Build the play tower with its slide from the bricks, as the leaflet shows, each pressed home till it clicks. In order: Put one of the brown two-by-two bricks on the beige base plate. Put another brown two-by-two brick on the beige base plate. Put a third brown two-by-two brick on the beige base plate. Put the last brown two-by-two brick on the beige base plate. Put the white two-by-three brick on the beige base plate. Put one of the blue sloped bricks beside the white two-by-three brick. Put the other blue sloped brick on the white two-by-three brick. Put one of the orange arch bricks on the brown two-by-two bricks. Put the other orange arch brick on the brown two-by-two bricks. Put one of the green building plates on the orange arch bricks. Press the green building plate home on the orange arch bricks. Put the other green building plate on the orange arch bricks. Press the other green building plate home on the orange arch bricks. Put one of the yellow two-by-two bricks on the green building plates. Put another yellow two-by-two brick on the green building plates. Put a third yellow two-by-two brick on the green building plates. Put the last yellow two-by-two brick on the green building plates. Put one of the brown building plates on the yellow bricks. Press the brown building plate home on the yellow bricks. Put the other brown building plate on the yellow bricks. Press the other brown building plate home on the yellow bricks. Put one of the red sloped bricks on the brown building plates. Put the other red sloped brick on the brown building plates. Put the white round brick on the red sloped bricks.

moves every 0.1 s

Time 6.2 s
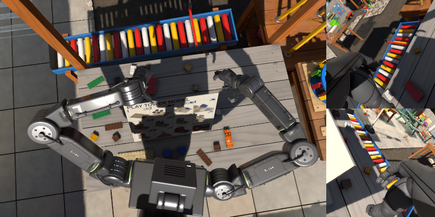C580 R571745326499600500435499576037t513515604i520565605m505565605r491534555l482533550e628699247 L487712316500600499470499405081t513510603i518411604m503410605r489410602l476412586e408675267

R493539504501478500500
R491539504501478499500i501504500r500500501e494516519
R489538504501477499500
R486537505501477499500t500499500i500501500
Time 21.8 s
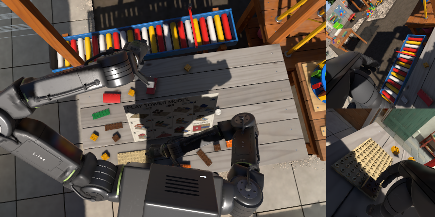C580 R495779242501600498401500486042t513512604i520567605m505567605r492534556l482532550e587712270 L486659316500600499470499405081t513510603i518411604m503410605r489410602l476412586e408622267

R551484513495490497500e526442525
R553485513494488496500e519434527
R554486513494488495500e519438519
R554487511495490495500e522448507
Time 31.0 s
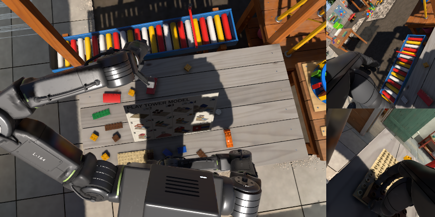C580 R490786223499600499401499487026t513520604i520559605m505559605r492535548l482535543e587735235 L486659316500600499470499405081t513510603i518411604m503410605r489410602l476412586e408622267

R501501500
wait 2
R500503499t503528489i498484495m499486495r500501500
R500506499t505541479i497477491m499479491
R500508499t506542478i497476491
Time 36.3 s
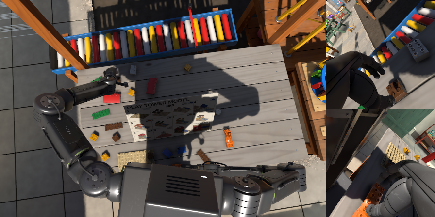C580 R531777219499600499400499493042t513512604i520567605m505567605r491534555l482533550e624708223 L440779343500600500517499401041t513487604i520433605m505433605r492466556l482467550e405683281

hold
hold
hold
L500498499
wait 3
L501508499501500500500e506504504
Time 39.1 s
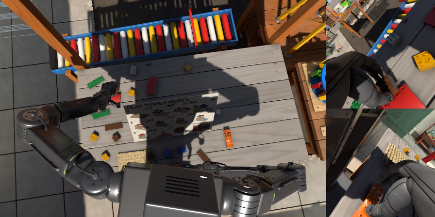C580 R531777219499600499400499493042t513512604i520567605m505567605r491534555l482533550e624708223 L438779321501600503484503401027t513480604i520441605m505441605r492466550l482466545e392681265

L501488434499523499500t502483495r500500498l500499498
L504490434498523500500
L507492434498523500500
L510495434498523501500r500499499l500499499
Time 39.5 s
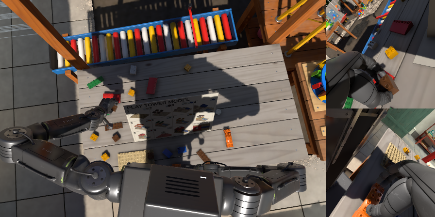C580 R531777219499600499400499493042t513512604i520567605m505567605r491534555l482533550e624708223 L440775298501600501458502409027t513480604i520441605m505441605r492466548l482465543e384677250

L514497434497523502500
L517499435497523502500
L521501437497523502500
L523502439498523502500t501483496r499499499
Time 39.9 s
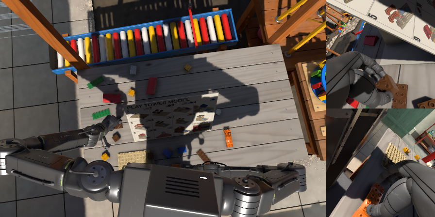C580 R531777219499600499400499493042t513512604i520567605m505567605r491534555l482533550e624708223 L445774275498600499434498425026t513480604i520441605m505441605r492465548l482465543e382675243

L526502443499524502500
L528503448500524501500e502512502
L530504452500523500500e504517506
L532504456500523499500e507522508
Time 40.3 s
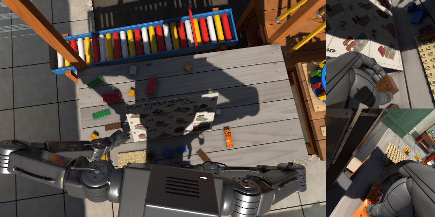C580 R531777219499600499400499493042t513512604i520567605m505567605r491534555l482533550e624708223 L455775256496600500416497447027t513480604i520441605m505441605r491465547l482465543e382679243

L533505459500523498500
L534505461500523498500
L532507464500522498500
L528510468499522498500e515528517
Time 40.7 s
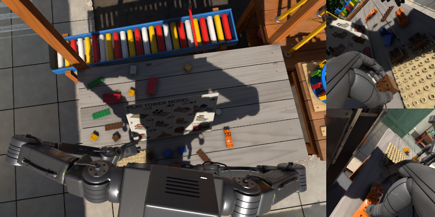C580 R531777219499600499400499493042t513512604i520567605m505567605r491534555l482533550e624708223 L467777242498600501404499472027t513480604i520441605m505441605r491465547l482465543e386689248

L520515477499517499500
L511520487499510499500
L504518495
L500511499
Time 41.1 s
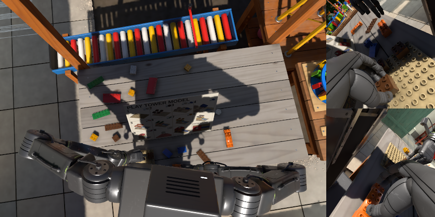C580 R531777219499600499400499493042t513512604i520567605m505567605r491534555l482533550e624708223 L472783237499600501401499487027t513480604i520441605m505441605r491465547l482465543e391697252

L500504499
hold
hold
hold
L501500500499500500500
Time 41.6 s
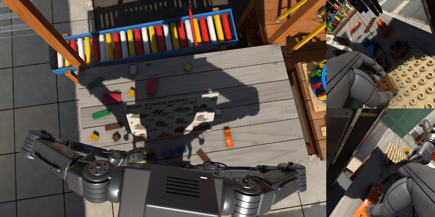C580 R531777219499600499400499493042t513512604i520567605m505567605r491534555l482533550e624708223 L472785237500600500401500487027t513480604i520441605m505441605r491465547l482465543e391697252

L501501500498501500500
L501502499
L500503499
L500504499
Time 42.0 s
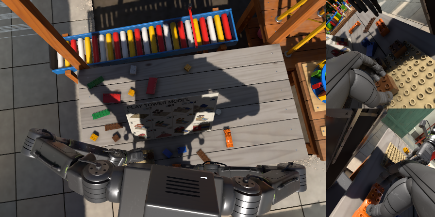C580 R531777219499600499400499493042t513512604i520567605m505567605r491534555l482533550e624708223 L473785237500600498401499488027t513480604i520441605m505441605r491465547l482465543e392698253

L500505499
hold
hold
hold
L500503500t502472489i498515496m500513495r500499501l500500501
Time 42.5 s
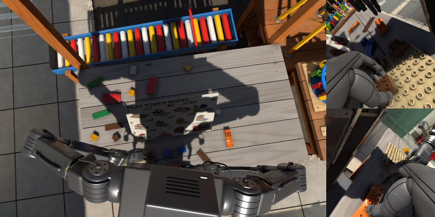C580 R531777219499600499400499493042t513512604i520567605m505567605r491534555l482533550e624708223 L473786236500600498401499488026t513480604i520441605m505441605r491465547l482465543e392698253

L500506500499500500500t505459478i498522492m500520491
L500507500t505458477
L500508500t505458477i497524491m499521491r500500499
Ll500500499
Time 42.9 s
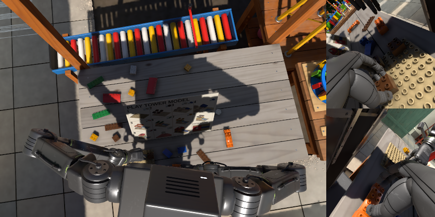C580 R531777219499600499400499493042t513512604i520567605m505567605r491534555l482533550e624708223 L473788237500600497401500488025t513479604i520442605m507442604r491464547l481465543e392699253

L500506499
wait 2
L499502499
L499499499t504466485i499517494m497516494
L500499499t501488497i500506499m499506499
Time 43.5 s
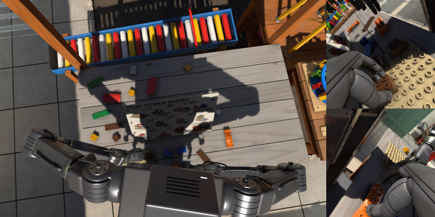C580 R531777219499600499400499493042t513512604i520567605m505567605r491534555l482533550e624708223 L473787237500600497401500488025t513479604i519442605m507442604r491464547l481465543e392699253

Lt500501500i499500500m501500500
Lt500501500i499499500m501499500
Lt500501500i499498500
Lt500501500i500498500m500498500
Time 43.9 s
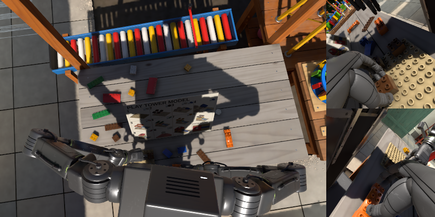C580 R531777219499600499400499493042t513512604i520567605m505567605r491534555l482533550e624708223 L473787236500600498401499488030t513483604i519439605m507440605r491464547l481465543e392699253

Lt500506500i500495500m501495500r500501501l500500501
Lt500509500i501493500m500491500l501502502
Lt500505500i501495500m499494500r500501505l500501503
Li501498500m498499500r500501504l500501503
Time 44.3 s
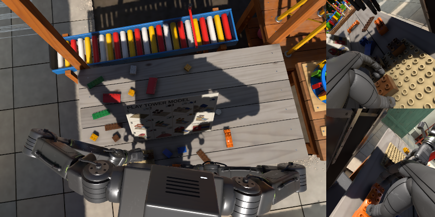C580 R531777219499600499400499493042t513512604i520567605m505567605r491534555l482533550e624708223 L473787236500600498401499488044t513489604i520433605m507432605r491466550l481466545e392699253

Lt500499500l500501502
Lr500502503l501500502
L499497500r500501503l501501503
L498487501r500500502
L496476502500501500500r500500501l501501502
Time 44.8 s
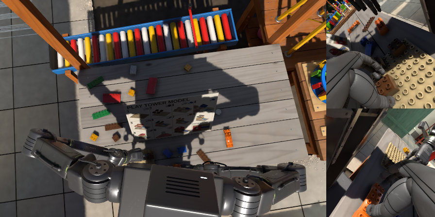C580 R531777219499600499400499493042t513512604i520567605m505567605r491534555l482533550e624708223 L472786237500600498401499488042t513488604i520433605m506434605r492467554l482467549e392698253

L492471504499507502500r500499501
L489472507499513503500l500500501e491470507
L489478508498517504500r500499501e495473512
L491483508498519504500e499477516
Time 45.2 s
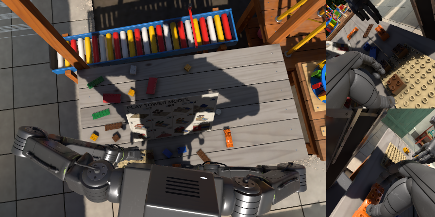C580 R531777219499600499400499493042t513512604i520567605m505567605r491534555l482533550e624708223 L469776239496600497400496501042t513488604i520433605m506434605r492466555l482467550e388688255

L492487507498521504500e505480523
L491489507498521504500e508481525
L488491508498521505500e507482521
L486493510498521505500e503484514
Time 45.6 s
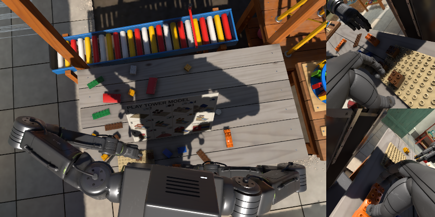C580 R531777219499600499400499493042t513512604i520567605m505567605r491534555l482533550e624708223 L465772242491599496404492526042t513488604i520433605m506434605r492466555l482467550e390681262

L482494513497521505500e503486509
L479496516496521504500e501487506
L475500520496521502500e499490501
L473504522498521499500e496493495
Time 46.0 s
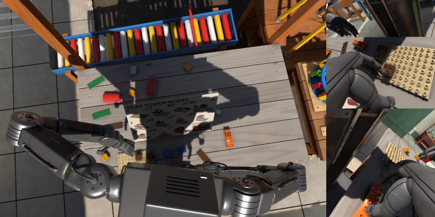C580 R531777219499600499400499493042t513512604i520567605m505567605r491534555l482533550e624708223 L457771248485599496414489550042t513488604i520433605m506434605r492466555l482467550e390676264

L473508523500520495500e494500488
L473511523501520492500e492503485
L473513522502519491500e494507486
L475514521502517491500e496508489
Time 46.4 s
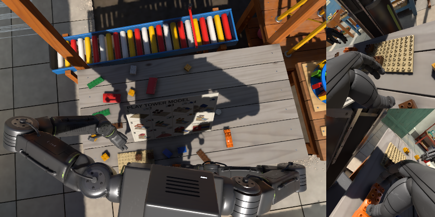C580 R531777219499600499400499493042t513512604i520567605m505567605r491534555l482533550e624708223 L448774256492600499428495570042t513488604i520433605m506434605r492466555l482467550e388677260

L479514517501513493500e498509493
L484513513500509495500e500510496
L491508508500505497500
L496504503
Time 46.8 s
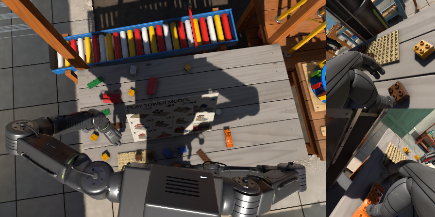C580 R531777219499600499400499493042t513512604i520567605m505567605r491534555l482533550e624708223 L442779262500600500438500578042t513488604i520433605m506434605r492466555l482467550e388680258

hold
hold
hold
hold
L500508499
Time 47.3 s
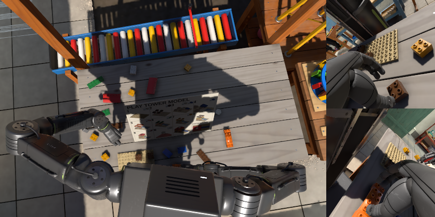C580 R531777219499600499400499493042t513512604i520567605m505567605r491534555l482533550e624708223 L442779262500600500438500578042t513488604i520433605m506434605r492466555l482467550e388680258

L500516499500501500500e505512504
L500522499
L500522499t500497500i500503500m500502500
L500517499t500495500i500505500m500504500
